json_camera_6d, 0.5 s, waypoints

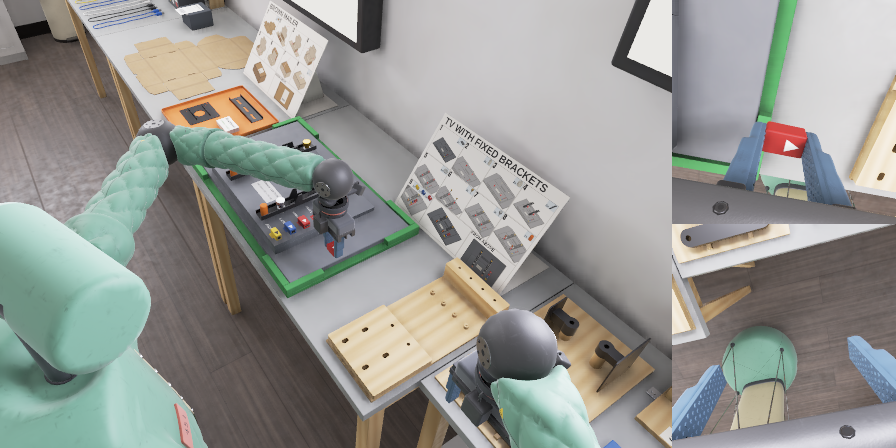R 210 294 747, 0 72 69, 54 58 -61, 110. L -6 55 1243, 0 72 69, 54 58 -61, 33. Camera 1019, 0 -72 -69
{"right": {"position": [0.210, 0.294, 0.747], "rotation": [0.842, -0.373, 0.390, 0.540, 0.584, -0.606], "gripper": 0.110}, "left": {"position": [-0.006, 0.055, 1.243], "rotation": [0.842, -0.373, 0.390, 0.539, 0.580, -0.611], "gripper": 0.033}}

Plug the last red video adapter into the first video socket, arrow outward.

{"right": {"position": [0.210, 0.293, 0.747], "rotation": [0.842, -0.372, 0.391, 0.540, 0.584, -0.606], "gripper": 0.110}, "left": {"position": [-0.045, -0.043, 1.345], "rotation": [0.842, -0.375, 0.388, 0.540, 0.583, -0.608], "gripper": 0.023}}
